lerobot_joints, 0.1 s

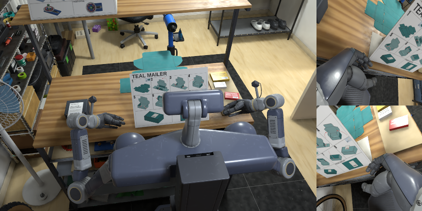R joints 90 55 -47 116 103 -100 70, 352 -261 1023, -4 90 -43, 84 -20 -51, 31, tips 15 24 124, 21 70 125, 4 70 125, -12 71 122, -28 73 109. L joints 90 54 -46 117 102 -101 70, 349 261 1021, -3 -90 -43, -84 -21 50, 31, tips 15 -24 124, 21 -70 125, 4 -70 125, -12 -71 122, -28 -73 109. Torso joints 483. Base. Camera -466 149 1926, 71 -6 -71, -11 -99 -2
{"right_j1.pos": 89.9, "right_j2.pos": 55.3, "right_j3.pos": -46.5, "right_j4.pos": 115.6, "right_j5.pos": 102.8, "right_j6.pos": -100.4, "right_j7.pos": 69.5, "right_grip.pos": 32, "right_thumb_x.pos": 14.9, "right_thumb_y.pos": 23.9, "right_thumb_z.pos": 124.4, "right_index_x.pos": 21.0, "right_index_y.pos": 70.2, "right_index_z.pos": 125.4, "right_middle_x.pos": 4.1, "right_middle_y.pos": 69.9, "right_middle_z.pos": 125.4, "right_ring_x.pos": -12.4, "right_ring_y.pos": 70.7, "right_ring_z.pos": 121.7, "right_little_x.pos": -27.5, "right_little_y.pos": 72.7, "right_little_z.pos": 109.0, "left_j1.pos": 90.5, "left_j2.pos": 54.2, "left_j3.pos": -46.0, "left_j4.pos": 116.6, "left_j5.pos": 102.4, "left_j6.pos": -101.0, "left_j7.pos": 70.0, "left_grip.pos": 32, "left_thumb_x.pos": 15.1, "left_thumb_y.pos": -23.9, "left_thumb_z.pos": 124.4, "left_index_x.pos": 21.0, "left_index_y.pos": -70.2, "left_index_z.pos": 125.4, "left_middle_x.pos": 4.2, "left_middle_y.pos": -69.8, "left_middle_z.pos": 125.3, "left_ring_x.pos": -12.4, "left_ring_y.pos": -70.9, "left_ring_z.pos": 121.7, "left_little_x.pos": -27.5, "left_little_y.pos": -72.7, "left_little_z.pos": 108.9, "t1.pos": 483.2, "forward.pos": 0.0, "left.pos": 0.0, "turn_left.pos": 0.0}

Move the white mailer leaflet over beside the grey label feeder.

{"right_j1.pos": 87.9, "right_j2.pos": 56.0, "right_j3.pos": -46.9, "right_j4.pos": 113.9, "right_j5.pos": 101.6, "right_j6.pos": -99.4, "right_j7.pos": 69.3, "right_grip.pos": 32, "right_thumb_x.pos": 15.0, "right_thumb_y.pos": 23.6, "right_thumb_z.pos": 124.5, "right_index_x.pos": 21.0, "right_index_y.pos": 69.8, "right_index_z.pos": 124.7, "right_middle_x.pos": 4.1, "right_middle_y.pos": 69.8, "right_middle_z.pos": 125.4, "right_ring_x.pos": -12.5, "right_ring_y.pos": 70.9, "right_ring_z.pos": 121.8, "right_little_x.pos": -27.3, "right_little_y.pos": 72.6, "right_little_z.pos": 108.8, "left_j1.pos": 88.4, "left_j2.pos": 55.0, "left_j3.pos": -46.3, "left_j4.pos": 115.1, "left_j5.pos": 101.2, "left_j6.pos": -99.9, "left_j7.pos": 70.1, "left_grip.pos": 32, "left_thumb_x.pos": 15.2, "left_thumb_y.pos": -23.6, "left_thumb_z.pos": 124.5, "left_index_x.pos": 20.9, "left_index_y.pos": -69.8, "left_index_z.pos": 124.6, "left_middle_x.pos": 4.2, "left_middle_y.pos": -69.8, "left_middle_z.pos": 125.4, "left_ring_x.pos": -12.5, "left_ring_y.pos": -71.2, "left_ring_z.pos": 121.7, "left_little_x.pos": -27.4, "left_little_y.pos": -72.6, "left_little_z.pos": 108.8, "t1.pos": 483.2, "forward.pos": 0.1, "left.pos": 0.1, "turn_left.pos": 0.0}
